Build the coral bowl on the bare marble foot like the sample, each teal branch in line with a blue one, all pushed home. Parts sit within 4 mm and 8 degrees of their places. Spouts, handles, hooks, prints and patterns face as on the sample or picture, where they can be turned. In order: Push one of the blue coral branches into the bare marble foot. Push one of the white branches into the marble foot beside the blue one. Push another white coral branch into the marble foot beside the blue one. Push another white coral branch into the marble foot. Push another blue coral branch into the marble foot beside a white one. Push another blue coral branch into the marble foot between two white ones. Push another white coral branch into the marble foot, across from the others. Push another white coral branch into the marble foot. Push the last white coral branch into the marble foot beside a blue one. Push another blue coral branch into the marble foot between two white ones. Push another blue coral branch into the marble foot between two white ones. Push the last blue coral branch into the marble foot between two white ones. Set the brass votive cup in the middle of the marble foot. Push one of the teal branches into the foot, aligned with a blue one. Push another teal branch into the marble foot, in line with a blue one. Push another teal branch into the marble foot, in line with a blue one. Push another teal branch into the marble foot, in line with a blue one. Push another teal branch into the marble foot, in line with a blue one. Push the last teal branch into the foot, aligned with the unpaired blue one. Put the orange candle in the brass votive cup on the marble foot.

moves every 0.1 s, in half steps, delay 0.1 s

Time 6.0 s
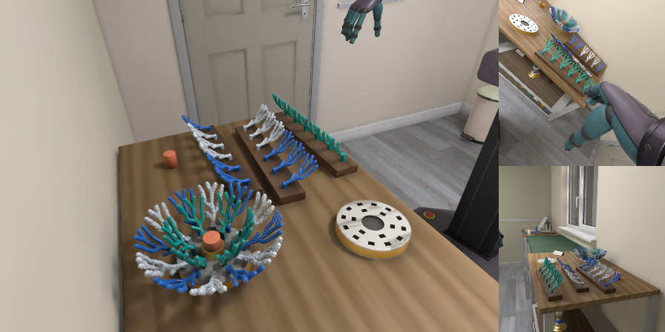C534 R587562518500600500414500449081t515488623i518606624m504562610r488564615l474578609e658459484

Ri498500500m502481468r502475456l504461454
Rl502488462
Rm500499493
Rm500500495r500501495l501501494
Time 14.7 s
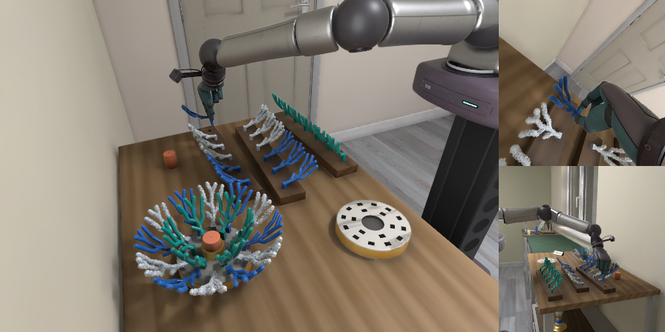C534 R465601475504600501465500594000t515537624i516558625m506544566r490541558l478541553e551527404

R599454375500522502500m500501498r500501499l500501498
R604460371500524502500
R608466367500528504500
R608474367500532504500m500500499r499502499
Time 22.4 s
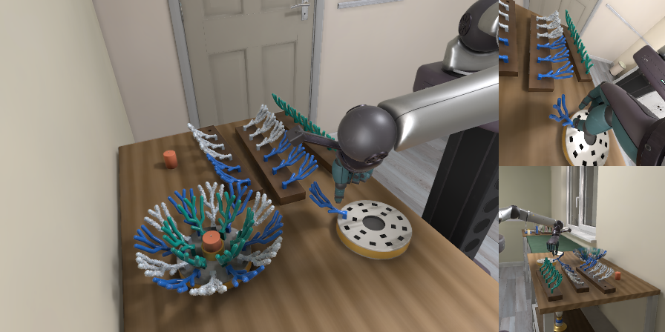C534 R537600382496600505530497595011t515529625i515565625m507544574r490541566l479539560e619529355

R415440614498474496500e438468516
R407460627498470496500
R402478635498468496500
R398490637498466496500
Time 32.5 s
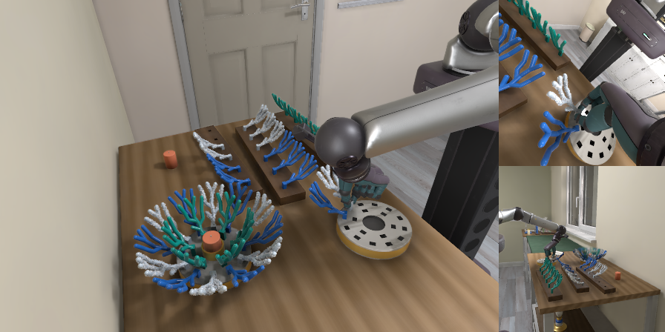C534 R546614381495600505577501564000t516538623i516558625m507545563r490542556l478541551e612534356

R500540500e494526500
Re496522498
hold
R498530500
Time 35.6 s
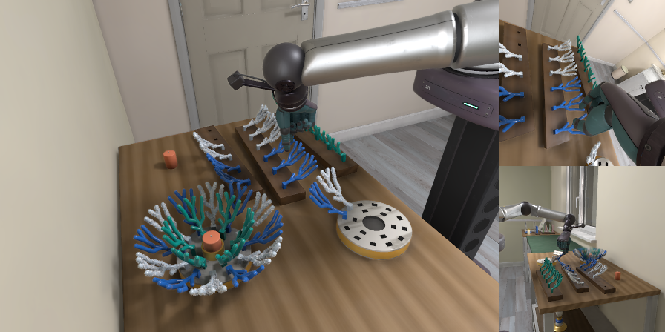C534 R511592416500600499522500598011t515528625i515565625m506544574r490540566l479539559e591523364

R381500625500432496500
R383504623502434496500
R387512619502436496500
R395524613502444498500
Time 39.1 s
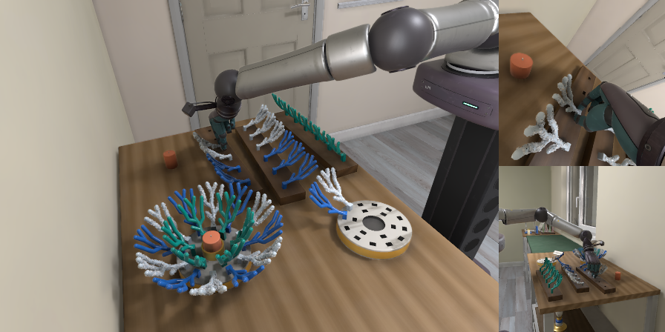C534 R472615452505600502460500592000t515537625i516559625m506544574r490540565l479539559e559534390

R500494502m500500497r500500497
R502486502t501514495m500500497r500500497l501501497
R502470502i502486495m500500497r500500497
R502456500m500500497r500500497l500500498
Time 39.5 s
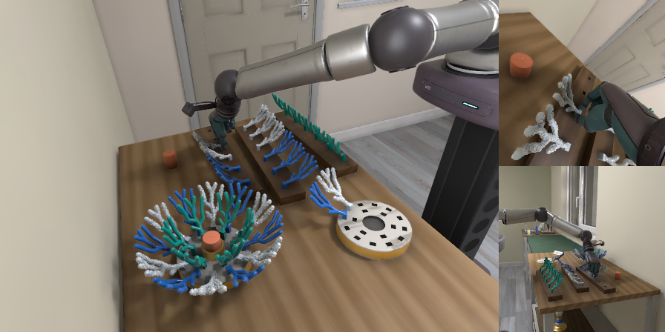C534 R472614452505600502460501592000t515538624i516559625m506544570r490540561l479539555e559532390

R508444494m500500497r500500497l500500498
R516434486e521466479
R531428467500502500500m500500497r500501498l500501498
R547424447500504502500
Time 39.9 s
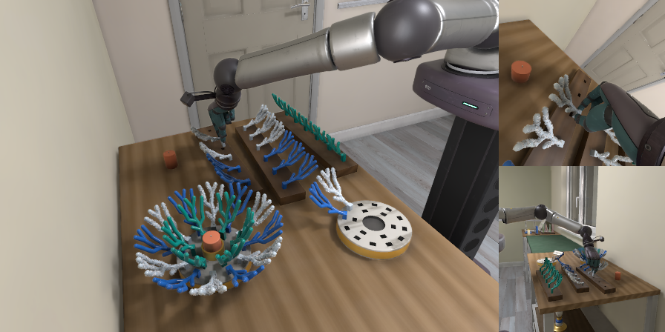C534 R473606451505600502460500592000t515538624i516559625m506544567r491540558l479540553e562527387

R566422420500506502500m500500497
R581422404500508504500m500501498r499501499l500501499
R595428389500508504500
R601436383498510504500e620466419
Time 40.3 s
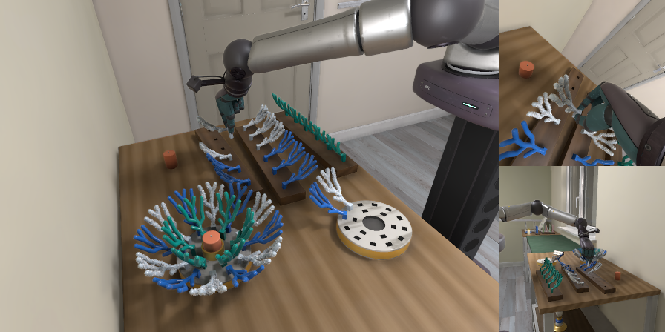C534 R483594438503600502463500593000t515538624i516559625m506545563r490541557l479541552e575519376

R605452379498512504500t502513495m500500499r500501499l500501499
R607466377498514504500
R611480373500514504500
R610490371500514506500
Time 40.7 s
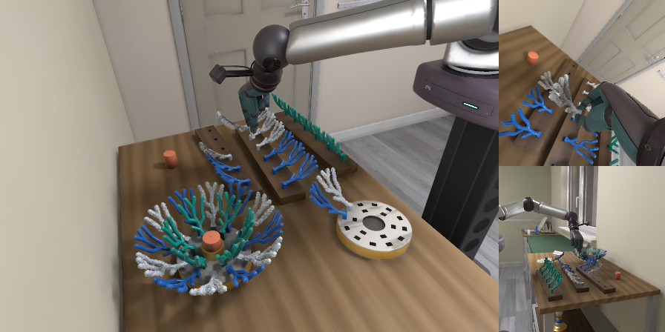C534 R499586419500600501469499595000t515538624i516559625m506545563r490542556l478542551e595516364

R612496369500514506500e633514452
R612500371500514506500e629522460
R610502371500514506500e627526468
R609506375500512504500e615522479
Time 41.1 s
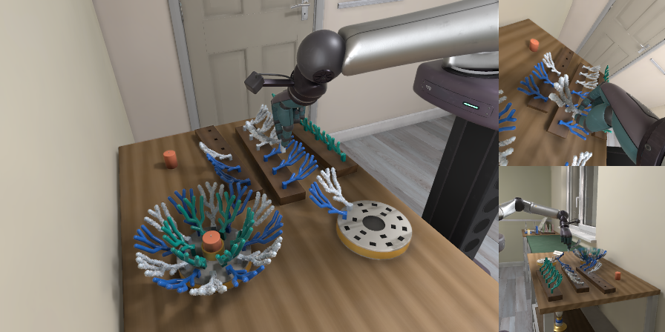C534 R516586398497600501476498597000t515538624i516559625m506545562r490542556l478542551e616518357

R601520381500512504500e602526485
R591536393500510504500e586532490
R578560410e570540492
R566578424500506502500e550548493
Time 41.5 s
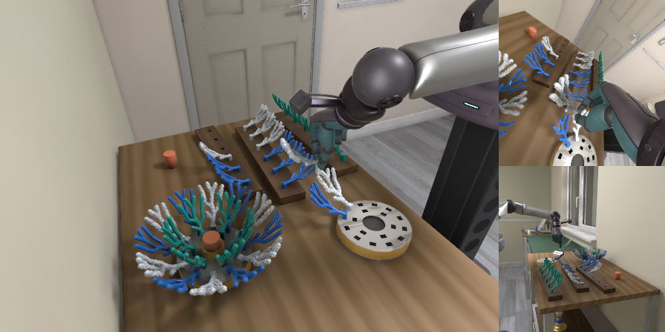C534 R532589380494600502482497598000t515538624i516559625m506545562r490542556l478542551e631523355

R554586440e534552493
R543584453
R531568467
R521550477
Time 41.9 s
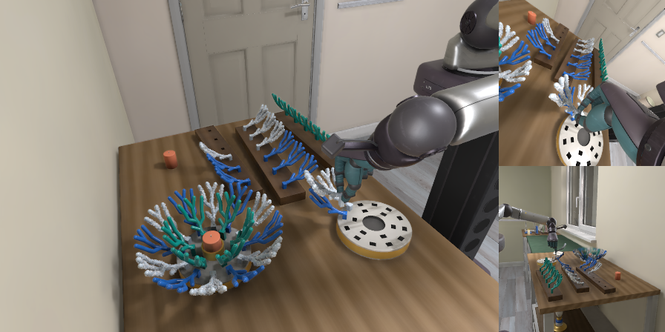C534 R540602370493600502485497599000t515538624i516559625m506545562r490542556l478542551e636530354

R514530488
hold
hold
hold
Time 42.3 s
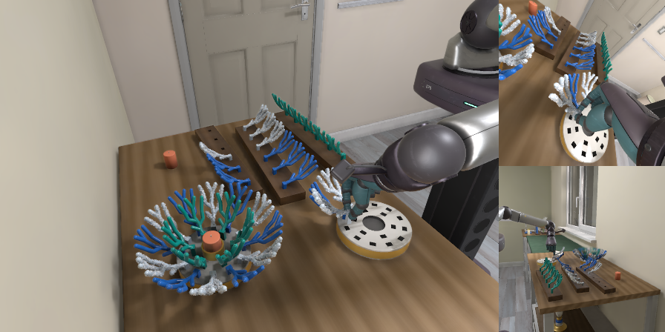C534 R542607367493600502485497599000t515538624i516559625m506545562r490542556l478542551e636532354

hold
R500502502498500500500
R500506502498498500500
R500510502
R500514502498498502500
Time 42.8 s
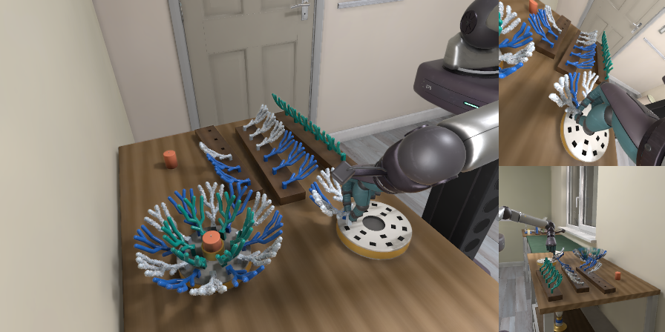C534 R542608367493600501484498599000t515538624i516559625m506545562r490542556l478542551e636532354

R500514502498498502500
R500514502
R500512502
R500510502
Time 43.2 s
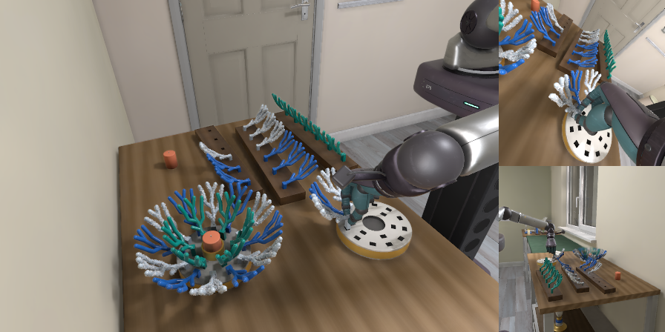C534 R542611367493600501483498599000t515538624i516559625m506545562r490542556l478542551e636533354

hold
hold
hold
R502506502t502516495i503483494r500501500
R502512500t503522491i504477490
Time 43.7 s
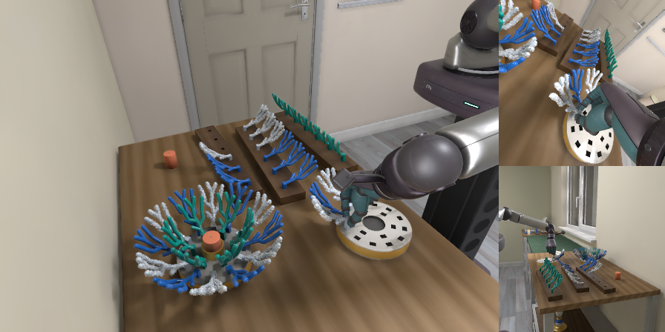C534 R542611367492600501483498599000t515538624i516559625m506545562r490542556l478542551e636534354

R502522500t504523490i505476489
R502528500t504524490i504476489
R502536500
R502538500
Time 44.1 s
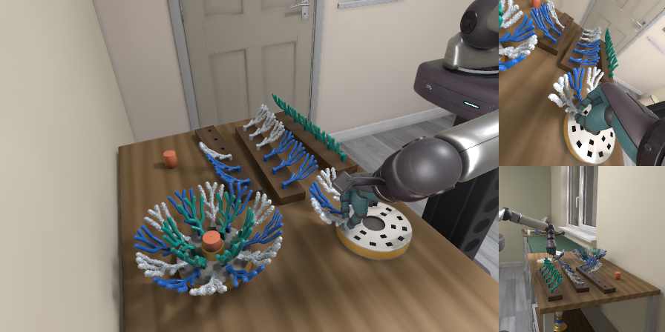C534 R542613367492600501483498599000t515538624i516558625m506545562r490543556l478542551e636535354

R502538502
R500532502e498526498
R502532502t503524489e496526498
hold
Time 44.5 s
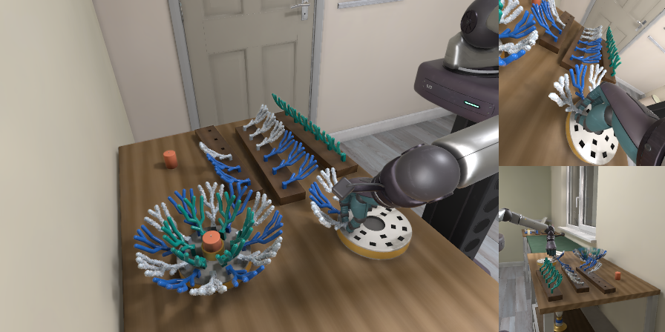C534 R542615367491600500483498599000t515539624i516558625m506545562r490543556l478542551e636537354

hold
hold
R502512500
R502498500t502519493i503482493
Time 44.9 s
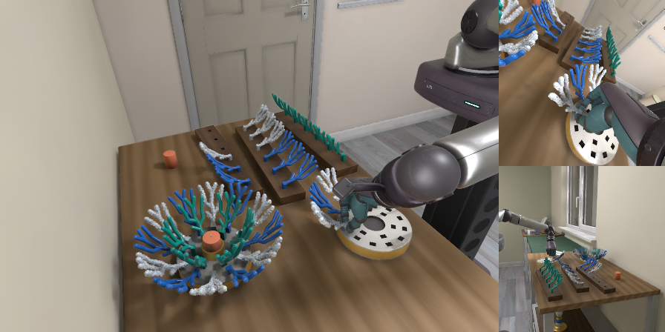C534 R542615367491600501483498599000t515538623i516558625m506545562r490543556l478542551e636537354

R502494502t501506498i501494498
Rt500499500i500501500
R502496502t500497500i500503500
hold
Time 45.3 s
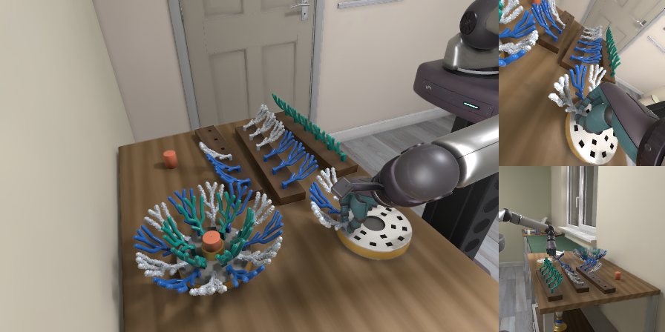C534 R542615367492600501483498599002t515536624i516561625m506545562r490543556l478542551e636536354

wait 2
Rt500498500i500499500m500500502r500499502l500499501
Rt500497500i499500500m500499505r500500504l500498504
Rm500497506r500499504l501497504
Rl501499505
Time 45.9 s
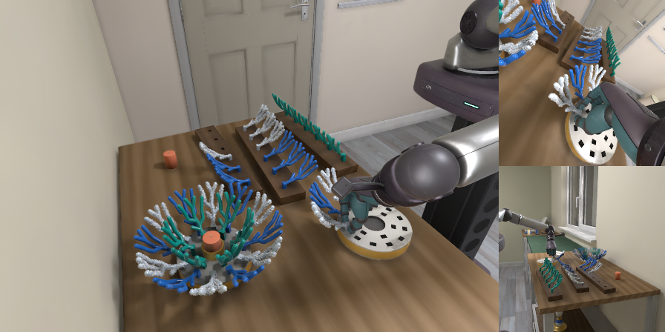C534 R542615367493600501483498599005t515533624i515562625m506544565r490542559l478540553e636536354

Rt500499501m500498504r500500502l501499504
Rm500500502r500500502
R502498502m500500502
R502490502m500500502r500500502l500500502
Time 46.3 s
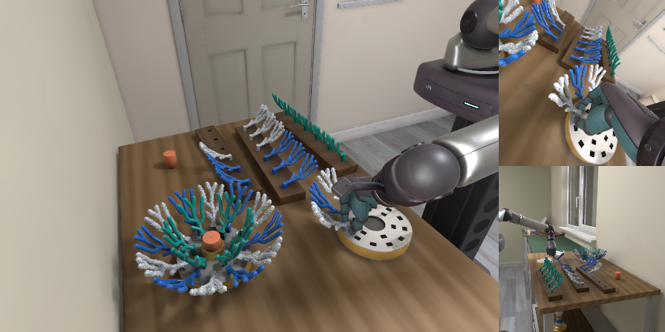C534 R542615367493600501483498599005t514532624i515562625m507542570r490542562l479539558e636536354

R500480504t501496500i500503500m500500502
R496460508r500500502
R489440518m500501502
R475418533500498498500t500499500
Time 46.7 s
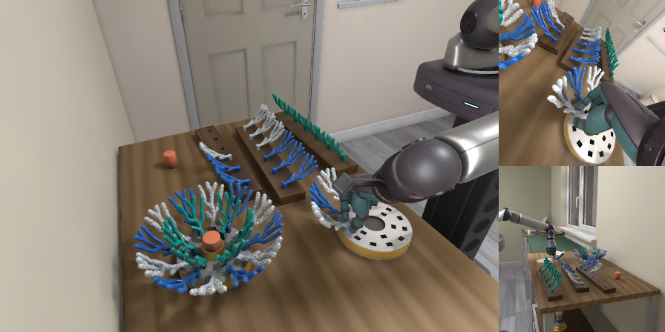C534 R542611367493600501483498599010t515529625i515564625m507542572r490542564l479539559e636533354

R459404551500496498500r500499501e478448505
R440408576500494496500m500501501e456450505
R425420594500492496500e438458506
R409444615500490494500r500499501
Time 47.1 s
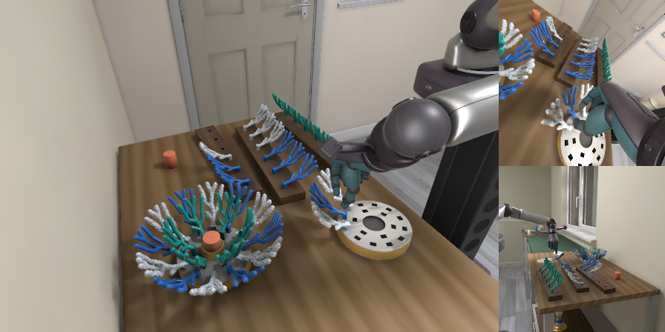C534 R535598375494600500481499598011t515528625i515565625m507543573r490541565l479539559e630525355

R399466625502488494500
R394484635502486494500
R390492637502484494500e375486525
R388498639502484494500e369490534
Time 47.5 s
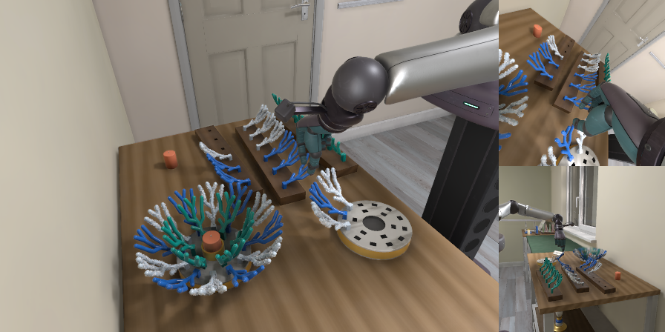C534 R519592394498600501475499597011t515528625i515565625m507543574r490540566l479539559e613520357

R388498639502486494500e363494544
R390502637502486494500e365496552
R392506635502486494500e366500562
R399520627500488494500e374510566
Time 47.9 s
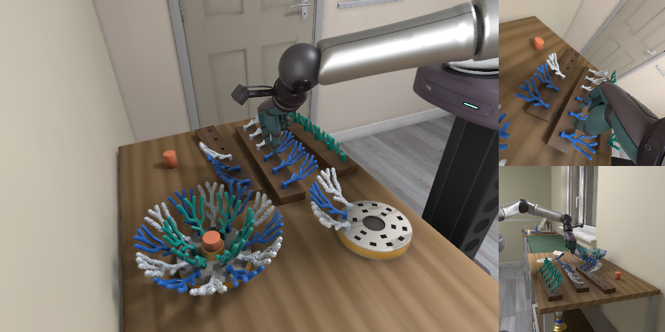C534 R501592415502600501467499594011t515528625i515565625m507543574r490540566l479539559e592519365

R407534617500490496500
R423548598500492498500
R438556580
R458552557500496500500
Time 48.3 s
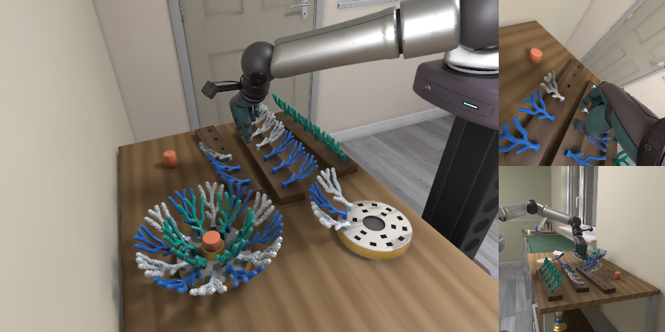C534 R487598432505600502462500592011t515528625i515565625m507543574r490540566l479539559e575523375

R471542539
R485524522
hold
R500504506
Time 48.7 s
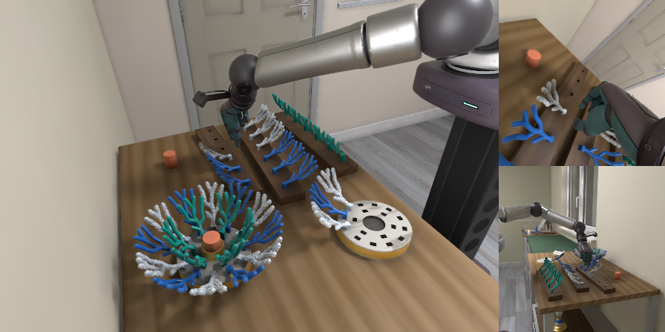C534 R482604438505600502460500592011t515528625i515565625m507543574r490540566l479539559e570526378

hold
R502500502
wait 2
R498504500
R494512498
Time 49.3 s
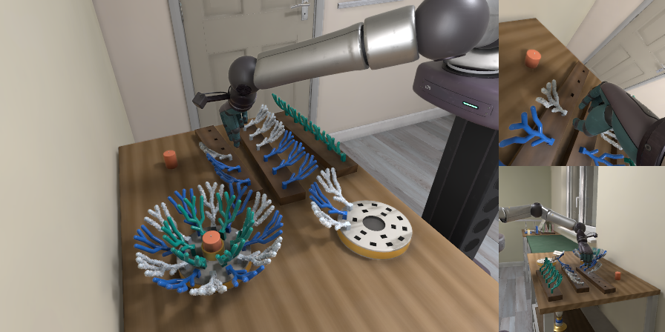C534 R482604439505600502460500592011t515528625i515565625m507543574r490540566l479539559e570526378

R488526496
R484538494
R484546496
R488546498t500506500i500495500
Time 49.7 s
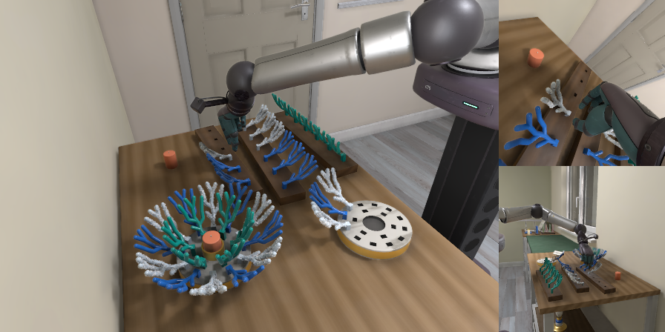C534 R480608438505600502460500592011t515528625i515565625m507543574r490540566l479539559e568530379

R492538500
R496528500i500495500
R500516500t500505500i501495500
Rt500505500i501495500
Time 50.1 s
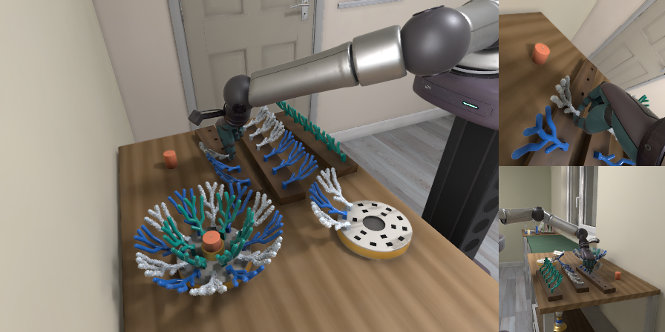C534 R478614437505600502460500592003t515534625i516560625m507543574r490540566l479539559e567533380

Rt499505500i500497500
Rt500503499i500496499
Rt501508497i502491497m500500498r500500498l500500499
Rt502513494i503485494m500500497r500500497l501500497
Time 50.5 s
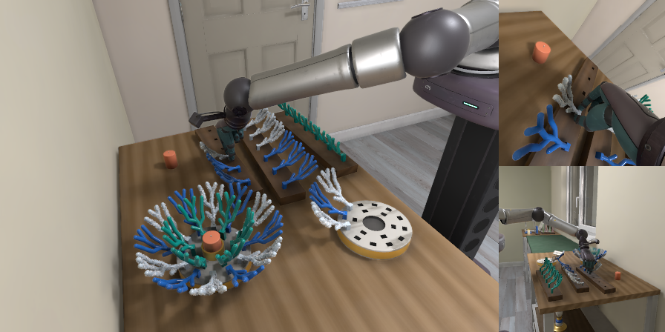C534 R479615437505600502460500592000t515536625i516559626m507543574r490540566l479539559e567533380

Rt501514495m500500497
R502494502t501515495i502485494m500500497r500500497
R500486502i502486495m500500497r500500497l501500498
R500472502m500500497l500500498
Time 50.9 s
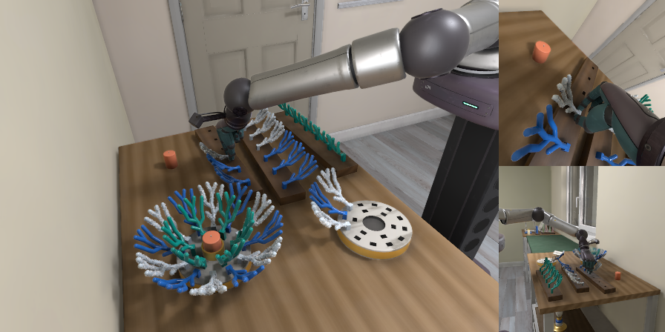C534 R479615437505600502460500592000t515536624i516557625m507543570r491540562l479539556e567533380

R502460502m500500497r500500497l500500498e506486496
R508446496500498500500m500500497l500500498
R516436488500496500500t502514495i502485494m500500497r500501497l500501498
R529428469500492500500
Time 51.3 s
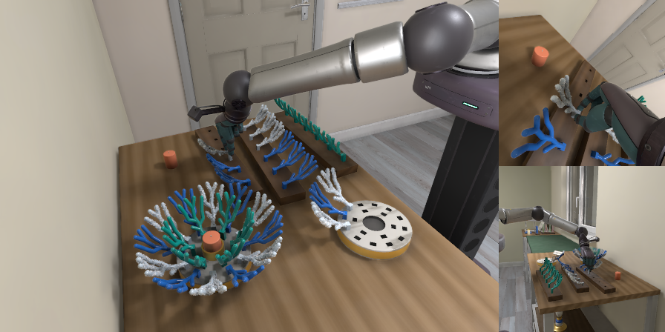C534 R479609437505600502460500592000t515537624i517558626m507543566r491540559l479539554e569529379

R547424453500488502500m500501498r499501498l500501498
R566422428498484502500
R584422412498480504500
R595428397498476504500t503514495m500501499r500501499l500501499e630432438
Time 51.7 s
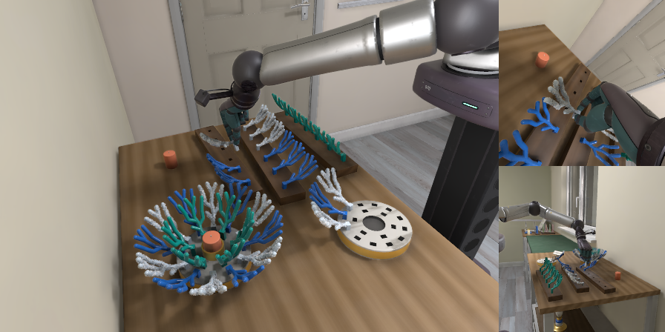C534 R486597429504600502454500589000t515537624i517558625m507544564r490541557l479540552e581518371

R603438391500470504500
R607452387498466504500
R609464385498460504500r500502499l500501500
R613478383496456504500
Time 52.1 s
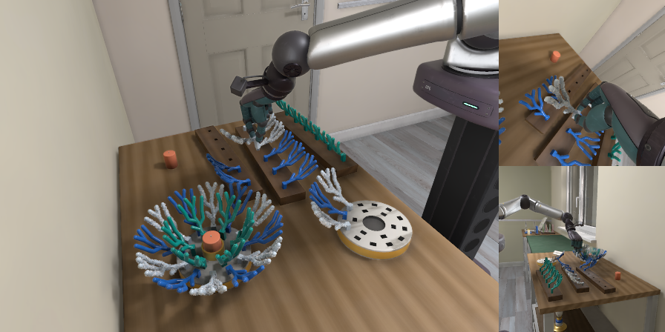C534 R502588411501600502440499580000t515537624i517557625m507545563r490542556l478541551e604508364

R615490381496452506500e652446492
R615500381496450506500e648456500
R611508383496450506500
R605518389496456504500
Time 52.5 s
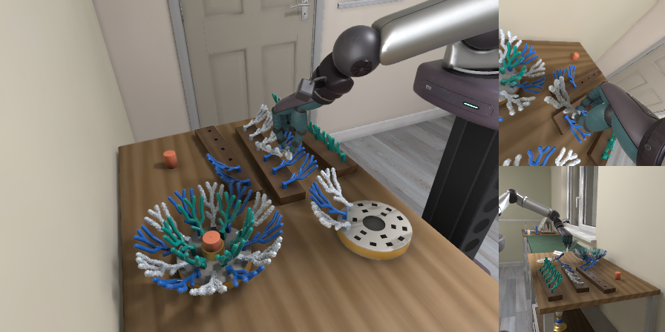C534 R519586392497600500422498562000t515537624i517557625m507545563r490543556l478542551e627500363

R599532395496462504500
R591546403496470502500
R586558410496478502500
R580566416496484500500t504515495i501486495
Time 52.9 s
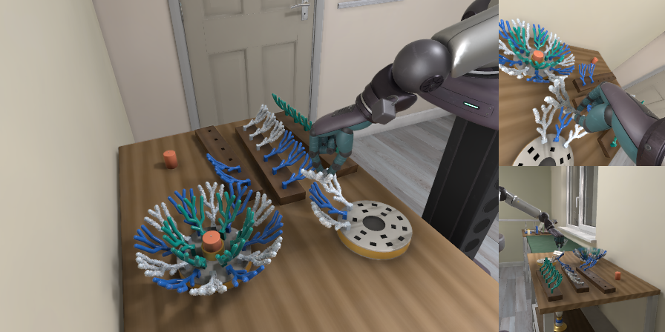C534 R534591375495600497411497545000t515537624i517557625m507545563r490543556l478542551e642500364

R576570420498486500500
R570566428498488500500
R562558436498490500500
R549544451e550544497
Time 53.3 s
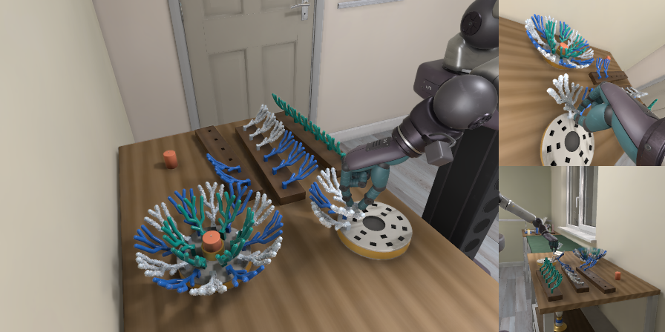C534 R546602363495600496408497538000t517537624i516558626m507545563r490543556l478542551e652508363

R535532465498496500500e536538497
R519518481t501514495e522526497
R510508492e510512500
hold
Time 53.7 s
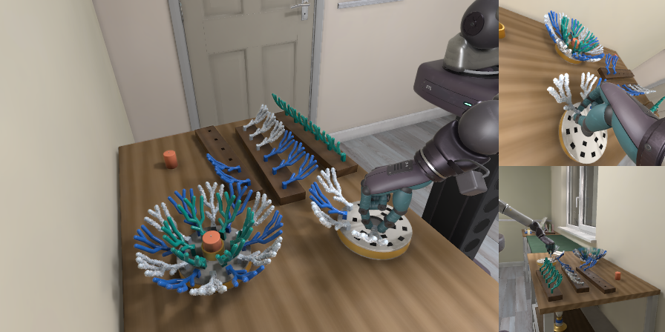C534 R551607357495600495407497536000t517537624i516558626m507545563r490543556l478542551e656512362

hold
hold
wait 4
R498498504
Rt500514495i503485494
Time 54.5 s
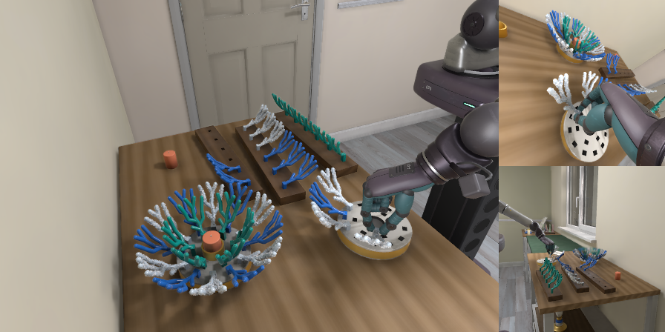C534 R551607357495600495407497536000t517537624i516558626m507545563r490543556l478542551e656512362

hold
R500498502
hold
hold
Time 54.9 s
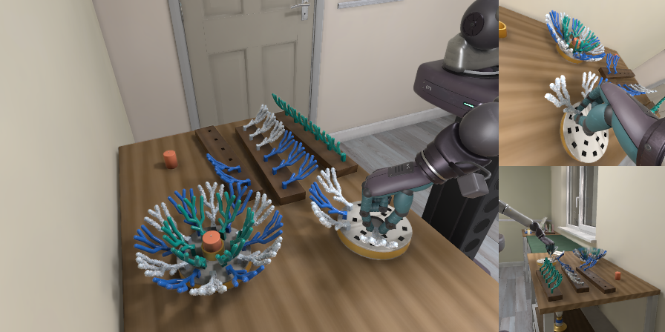C534 R551607357495600495407497536000t515537624i517558625m507545563r490543556l478542551e656512362

R502500502496498502500
R502502504494496502500
R502506506488494502500
R500510506486494504500
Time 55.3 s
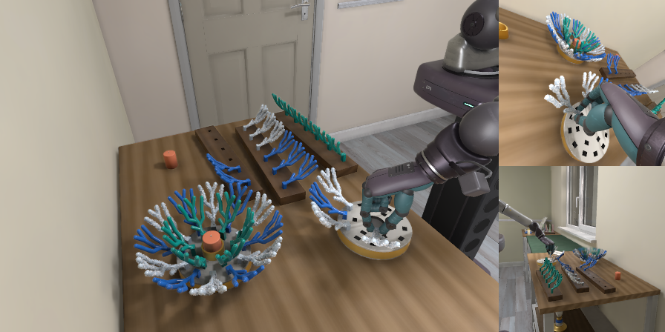C534 R551608357495600492406498535000t515537624i517558625m507545563r490543556l478542551e655510363

R500512506
R502512504492496502500
R502512504
R502512504
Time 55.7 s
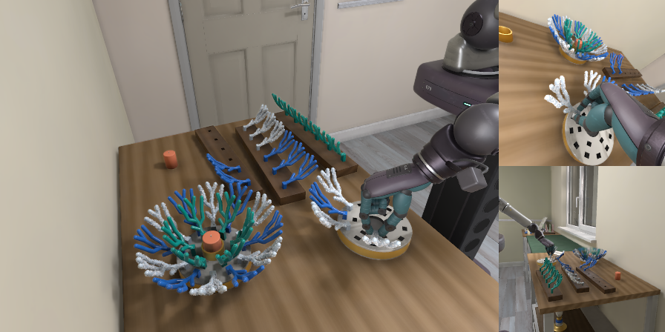C534 R551610357493599487406498533000t515537624i517558625m507545563r490543556l478542551e652507363

R500510502
R502508502500500500500t503514496
hold
hold
